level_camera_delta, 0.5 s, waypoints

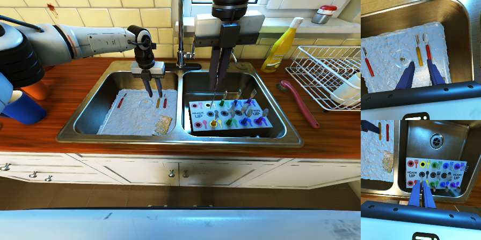R 104 224 309, 6 100 0, 100 -6 -2, 7. L -125 402 479, 4 99 11, 100 -3 -9, 40. Base. Head 0 52. Camera 489, 0 79 62, 100 0 0

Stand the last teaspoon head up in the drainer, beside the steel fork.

R505518499500501496493 L498529509498493503500 B500500500
